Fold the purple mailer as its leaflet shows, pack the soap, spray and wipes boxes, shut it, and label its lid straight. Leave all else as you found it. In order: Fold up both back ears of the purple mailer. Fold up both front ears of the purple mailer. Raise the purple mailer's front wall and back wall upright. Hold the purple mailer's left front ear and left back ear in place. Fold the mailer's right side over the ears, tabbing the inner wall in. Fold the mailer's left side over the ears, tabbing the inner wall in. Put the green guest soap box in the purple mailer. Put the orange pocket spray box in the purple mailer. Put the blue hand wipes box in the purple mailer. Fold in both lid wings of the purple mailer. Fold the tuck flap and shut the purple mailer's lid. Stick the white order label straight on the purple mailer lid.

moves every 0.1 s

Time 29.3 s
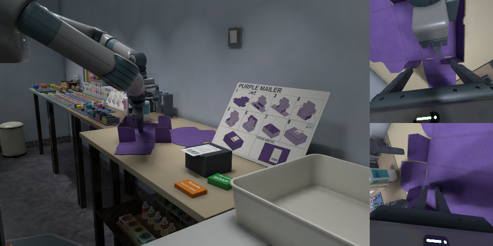C513 R444592622498582557504557418022e445515502 L450575633514599500401514495127e378479683

L506506501
L513502501500500499500
L525497501500500501500
L535496502500500505500
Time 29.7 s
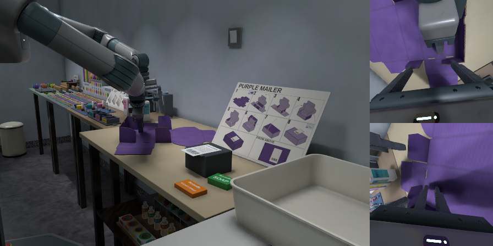C513 R443592622498582557504557418023e445515502 L453575634512599500401512495128e381479681

L544499502500500509500
L537509501500500511500
L524521500500500509500
L509530499
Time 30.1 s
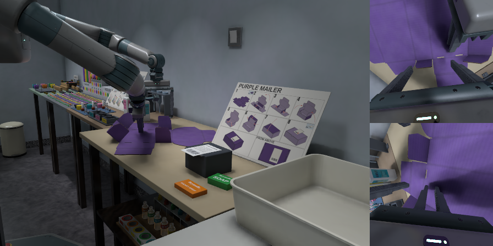C513 R444592622498582557504557418022e445515502 L465577634501600500400501495128e392481671

L501531500e508516486
L495525500
L492514500
L490505500
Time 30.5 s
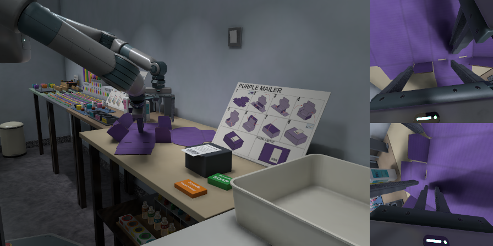C513 R443592622498582557504557418023e445515502 L464586634500600500400500495128e394485668

L489497500
L484491500
L480486499
L474481499499500504500
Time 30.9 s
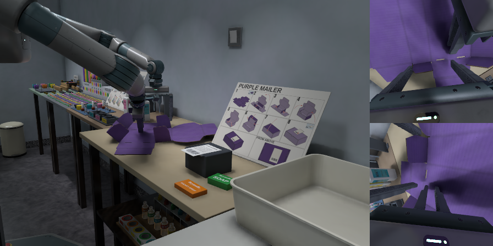C513 R443592622497582557504557418022e445515502 L462583634502600500400502495128e391483671

L469477499499500507500
L463477500499500510500
L458479499499500513500
L455485499499500514500
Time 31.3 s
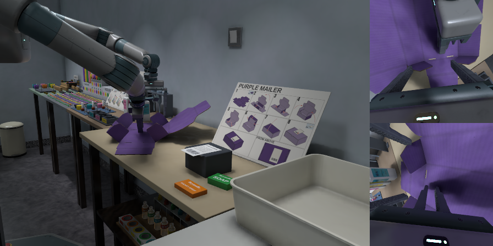C513 R443592622497582557504557418022e445515502 L453575634496600500400496495128e387479676

L455491499499500514500e495493506
L457499499500500512500
L461506499
L467510499500500505500
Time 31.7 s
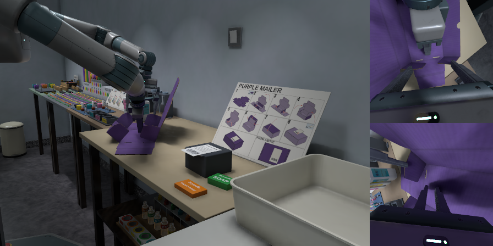C513 R443592622497582557504557418022e445515502 L441573633486599499401486495128e384477679

L475511499500500502500
L483511500500500499500
L491510500500500494500
L499508501500500492500
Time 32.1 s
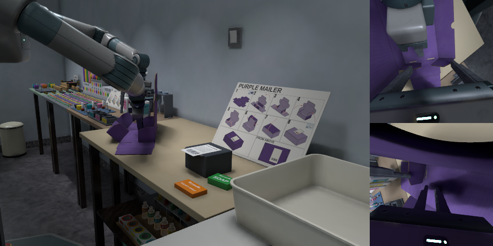C513 R443592622497582557504557418022e445515502 L435576633488599499401488495128e380478682

L505504501500500493500
L511501501500500496500
L515501501500500496500
L517501501500500495500
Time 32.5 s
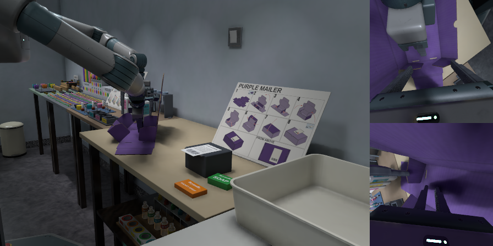C513 R443592622497582557504557418022e445515502 L437575633495600499400495495128e379478683

L517503501500500495500
L515505501500500496500
L510508501500500497500
L504509501
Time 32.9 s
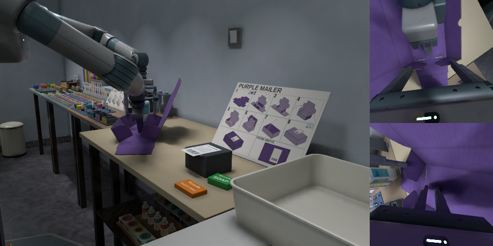C513 R443592622497582557504558418022e445515502 L442575633499600500400499495128e379478682

L500510501
hold
hold
R500504499 L498511501500500500460
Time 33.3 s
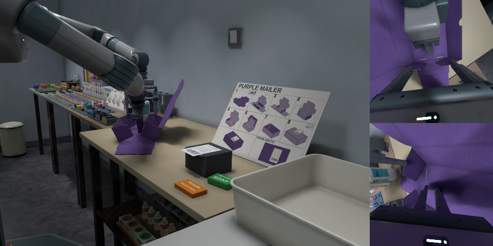C513 R443592622497582558504558418022e445515502 L443575633500600500400500495128e379478682

R500496497 L498513501500500500460
R500484489498500500500 L498515500500500500460
R501470478496500500500 L498513499500500500464
R501456465494500499500 L497514497
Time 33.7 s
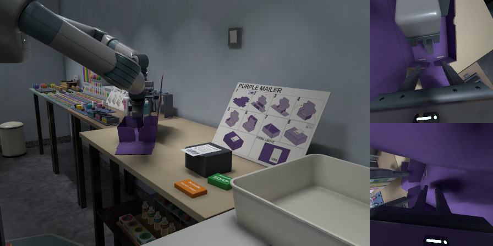C513 R443589620497583556504556417024e447513499 L443578634501600500400501495057e379480682

R500449456492500499500 L498510495
R500452447490500500500e524460469 L498512495
R501459441489500500500 L498513495
R502471434488500500500
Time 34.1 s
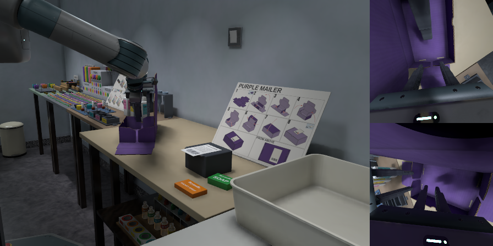C513 R443574605498588548504548413024e454501489 L443578633501600500400501495055e379480682

R502482429488500500500
R502491425488500500500
R502497423488500500500
R502500423488499500500
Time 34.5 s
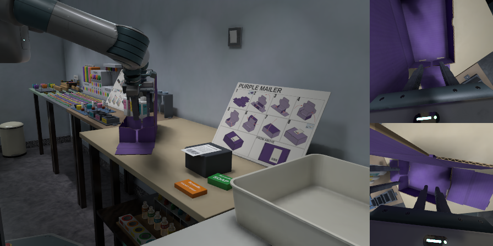C513 R444569586499592539505539408024e457494475 L443578633501600500400501495055e380480681

R501502424489499501500
R502506425489500501500
R502512427488500500500e495487456
R502521432488500500500
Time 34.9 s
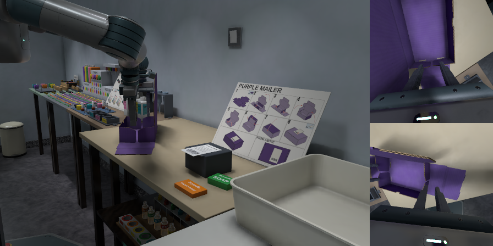C513 R445570562499596528505528404024e456490459 L443578633501600500400501495055e380480681

R502528438488500500500
R501537445489500500500
R501540453490500500500
R501536465492500500500
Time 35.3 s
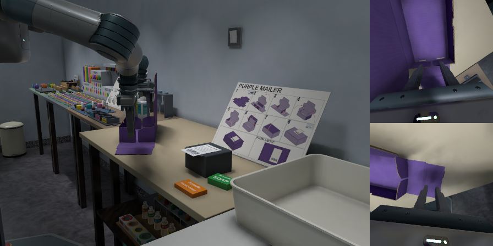C513 R445581541499599515505515401024e453490450 L443578633501600500400501495055e380480681

R502528476494500500500
R501517487
hold
hold
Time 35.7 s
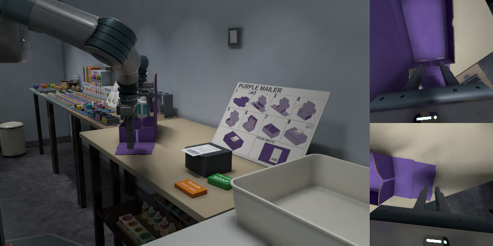C513 R446588535499600510505510401024e452493449 L443578633501600500400501495055e380480681

hold
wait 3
R500500501
R500500502
hold
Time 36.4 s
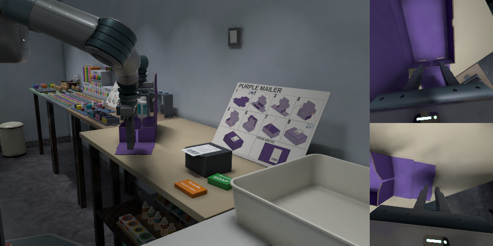C513 R446588535499600510505510401024e452493449 L443578633501600500400501495055e380480681

hold
hold
R500510503
R500519505
R500523505
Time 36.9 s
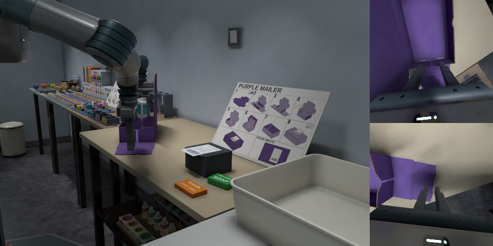C513 R446590536499600510505510401024e452494450 L443578633501600500400501495055e380480681

R501520504
R500513503
R500508503
R500503506
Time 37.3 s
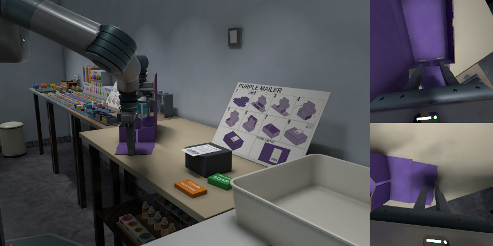C513 R446595537499600509505509401025e451497452 L443578633501600500400501495055e380480681

R500503508
R500502509
R500501509
R499499506501500500500
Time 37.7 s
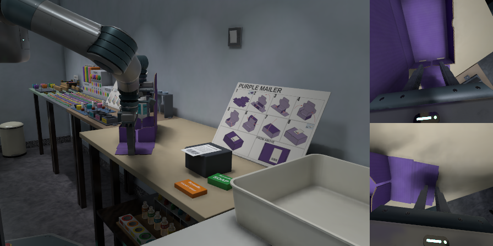C513 R446595538499600508505508400024e452497454 L443578633501600500400501495055e380480681

R499497506
R499492506
R499487506
R499481508
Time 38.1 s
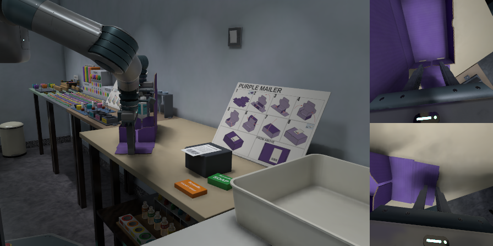C513 R446594538500600508505508400026e452497454 L443578633501600500400501495055e380480681

R499477511
R500473516e508486508
R500470522 Le503504497
R499471529
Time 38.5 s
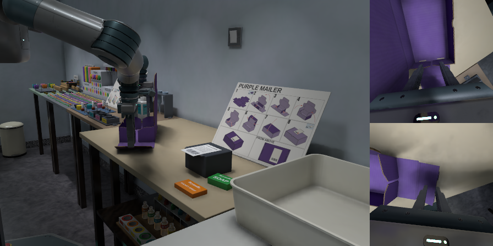C513 R446587540499600508505508400027e454493456 L443578633501600500400501495055e380480681

R499473535
R499479541502500500507
R498485542
R499490528501499499500
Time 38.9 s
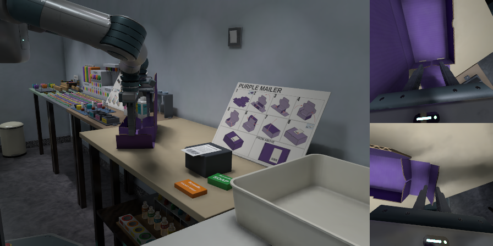C513 R445578549499600507504507400026e457489465 L443578632501600500400501495055e380479681

R500492508499499499500
R501495481497499500500
R502497461496500500500
R502503447495500500500
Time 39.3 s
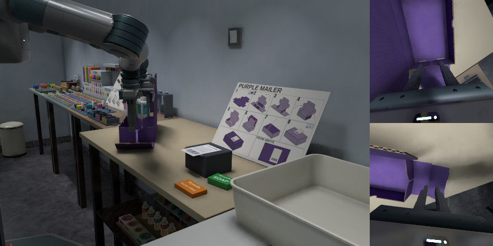C513 R445576549500600505505505400024e458488464 L443578632501600500400501495054e380479681

R502510444494500500500
R502517452
R502523464
R502530479
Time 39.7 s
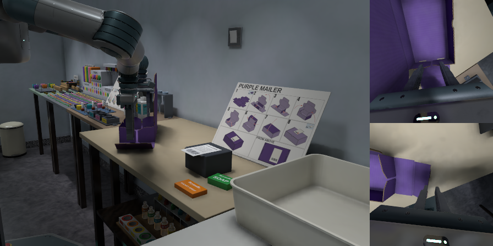C513 R446580533500600501505501400024e455488452 L443578632501600500400501495055e380479681

R500535490e494515498
R498533499
R497526505
R497511512
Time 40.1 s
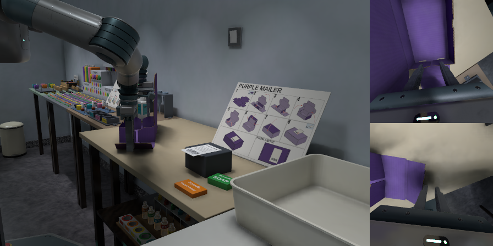C513 R446590531500600500505500400024e453493452 L443578632501600500400501495055e380479681

R498494519
R498477527
R498467534
R498465539
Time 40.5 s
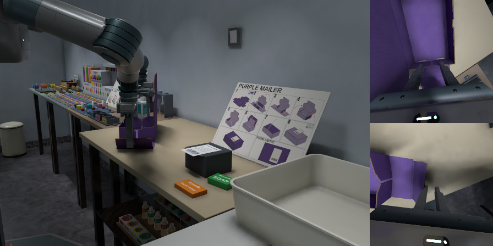C513 R445586537500600500505500400024e455492458 L443578632501600500400501495055e380479681

R498468541
R498473542501500500500
R498480542502500500500
R498485541506500500500
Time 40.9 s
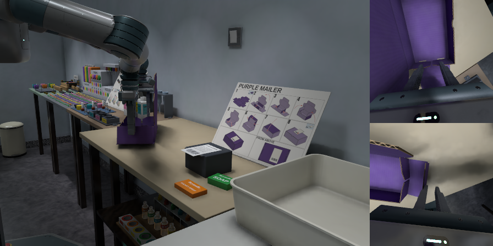C513 R445577550500600501505501400024e458489469 L443578632501600500400501495054e380479681

R498489540511500500500
R498493539515500500500
R498495536517500501500
R498497526513500501500
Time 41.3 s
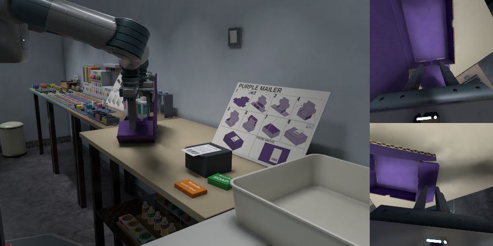C513 R444574561500599511505511401024e458490471 L443578632501600500400501495055e380479681

R499499515
R499500506504500500500
hold
hold
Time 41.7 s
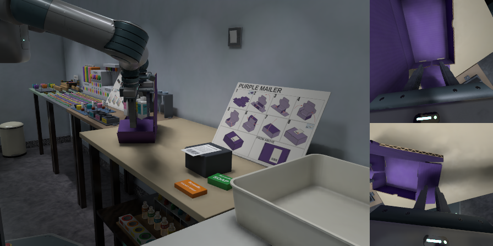C513 R444574566499598521505521402024e457492470 L443578632501600500400501495055e380479681

hold
R498504506505500501536
R497507512509500501500
R495510519512500501500
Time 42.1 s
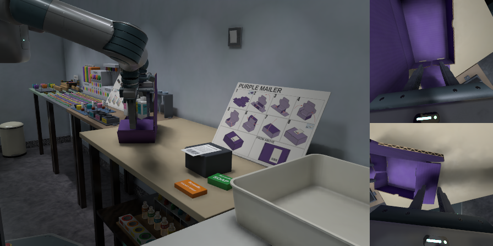C513 R443575567499597524505524403053e456493468 L443578632501600500400501495055e380479681

R495511524513500501500
R495513526510500500500
R494515524
R494515519499499500500
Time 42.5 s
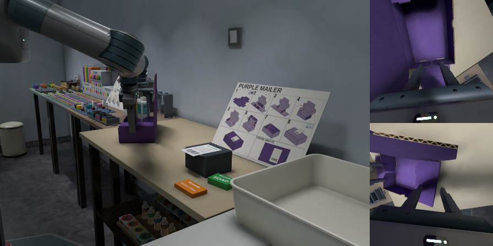C513 R442578574499593536504536407060e454499468 L443578632501600500400501495055e380479681

R494516514492499500500
R495516508486500499500
R496516504483500499500e505494547
R497514500480500499500
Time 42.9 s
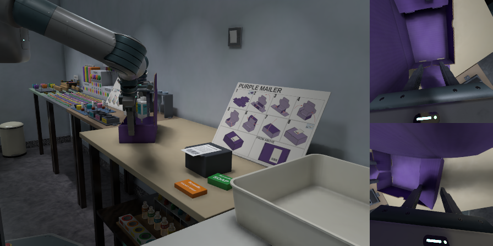C513 R440583578499597525505525403060e455500479 L443578632501600500400501495055e380479681

R498512497479500499500
R500507492481500499500
R500504488484500499500
R500502488489500499500
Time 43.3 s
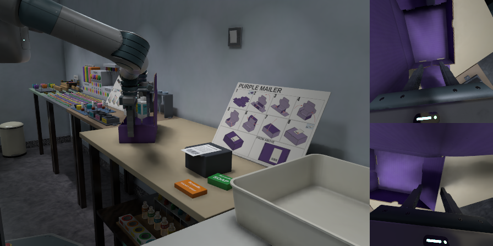C513 R440586576500600505505505400061e456497492 L443578632501600500400501495054e380479681

R501501490
hold
R501500496
hold
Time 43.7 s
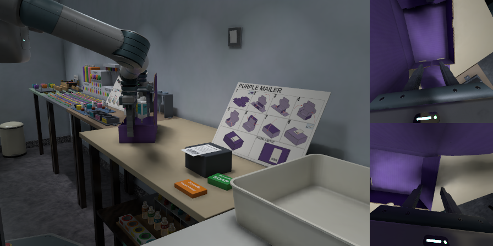C513 R440586574500600500505500400061e456497494 L443578632501600500400501495054e380479681

hold
hold
R500500498500500500460
R500500499500500500460
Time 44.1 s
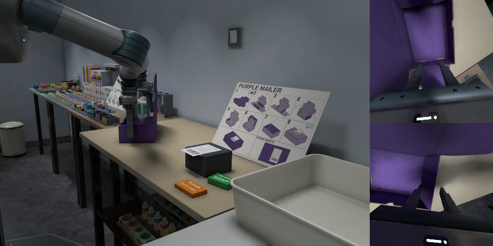C513 R440586574500600500505500400057e456497494 L443578633501600500400501495054e380479681

R500500498500500500460
R500501496499500500490
R500500499500500500491
R500500499499500500491 L497510499
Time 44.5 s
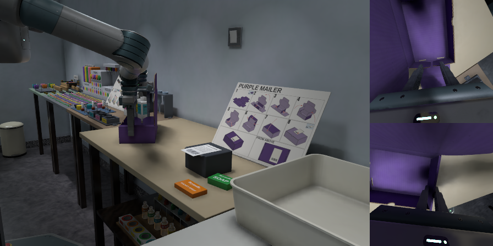C513 R440586574501600500505500400017e456497494 L443578632501600500400501495055e380479681

R500500500500500500492 L497508496
R500500500500500500492 L497505493
R500500500500500500492 L497499490
L497486489
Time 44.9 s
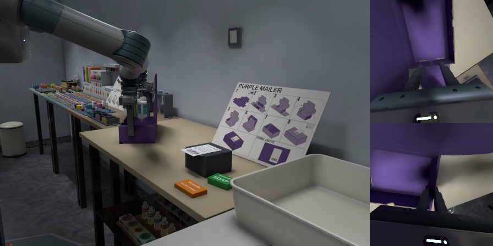C513 R440586574501600500505500400015e456497494 L443578631501600500400501495056e381479681

L497475491
L499472494
hold
hold
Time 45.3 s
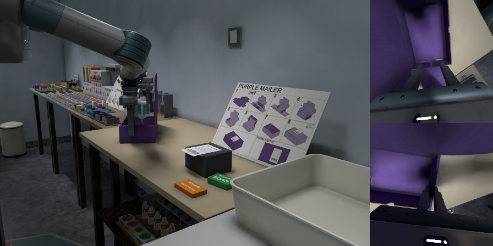C513 R440586574500600500505500400014e456497494 L443571629500600500400500495057e381476681

hold
hold
hold
hold
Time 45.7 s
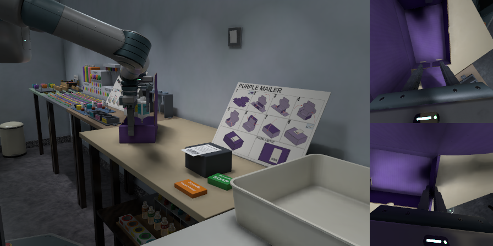C513 R440586574500600500505500400013e456496494 L443571629500600500400500495057e381476682

hold
hold
hold
hold
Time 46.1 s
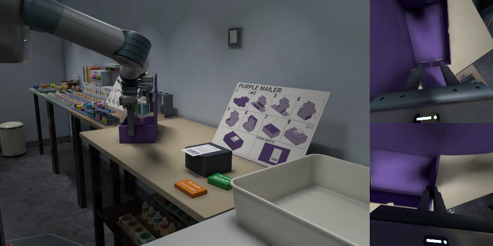C513 R440586574500600500505500400012e456496494 L443571629500600500400500495057e381476681

hold
hold
R499500499500500500490
hold
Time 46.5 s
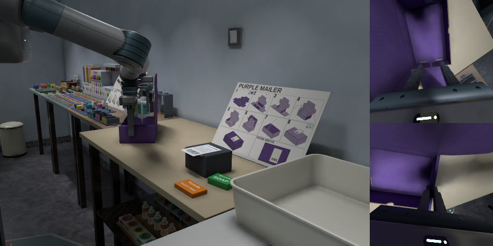C513 R440586574500600500505500400010e456497494 L443571629500600500400500495057e381476681

R499500499500500500495
R500500499500500500495
R500500499500500500495
hold
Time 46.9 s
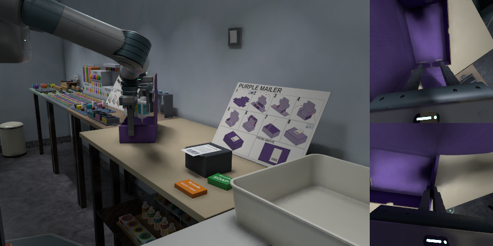C513 R440586574500600500505500400009e456497494 L443571629500600500400500495057e381476681

hold
hold
hold
hold
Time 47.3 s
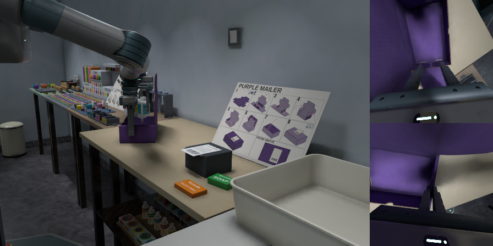C513 R440586574500600500505500400008e456497493 L443571629500600500400500495057e381476681

hold
hold
hold
hold
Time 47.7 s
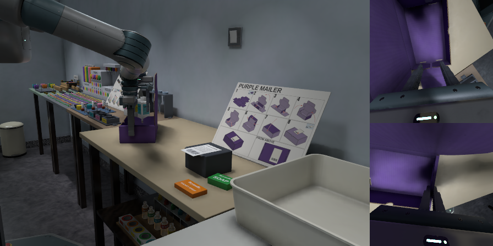C513 R440586574500600500505500400008e456497494 L443571629500600500400500495057e381476681

R499499494 L494496496500499500460
R500499486 L488494492498497500460
R500499473 L481492489495492500460
R501499464 L477491486492486500475
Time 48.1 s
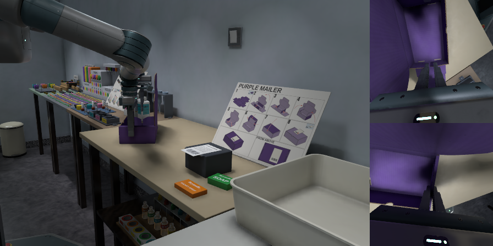C513 R440586572500600500505500400008e456496490 L441570628500600499400500493016e379476683

R501499464 L474490484490482500500
R500499471 L473490481488479501500e477501514
R500499482 L474491478487478502500e478504512
L478492475487478503500e481505510
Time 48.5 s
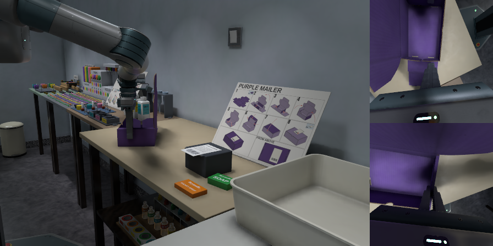C513 R440586561500600500505500400008e457495481 L432567622502599486404498472000e371476688

L483493472487478503500
L489494469487478504500
L496495467487478505500
L503497466487479506500
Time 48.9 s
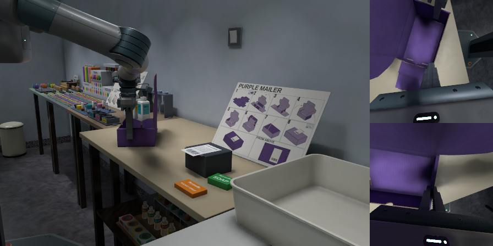C513 R441586560500600500505500400008e457495481 L428565613503596473414489450000e367479689

L509500467486479506500
R499499499 L514502469486479507500
L517505471486479507500
L519508473486480508500
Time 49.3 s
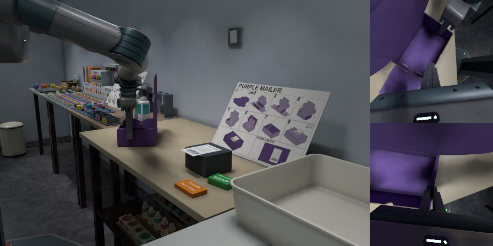C513 R441586560500600500505500400008e457495481 L432566604504591460429474435000e369484687

L521511475487480508500
L522513478487480509500e510520487
L522515479487481510500
L522516480486481510500
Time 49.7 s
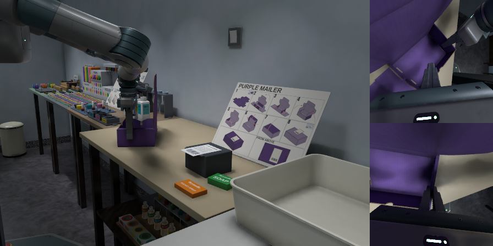C513 R441586560500600500505500400008e457495481 L439570596505585448448457426000e372491683

L521518479486482511500
L520518478486482511500
L517519477486482512500
L515519476486482513500
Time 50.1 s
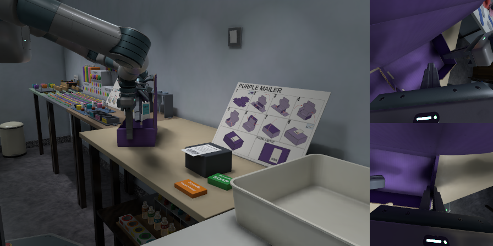C513 R441586560500600500505500400008e457495481 L446576590506577436469441426000e374499678

L513518474487483514500
L512517470487484514500
L511518461489487512500e513527472
L509521452491490509500e516526468
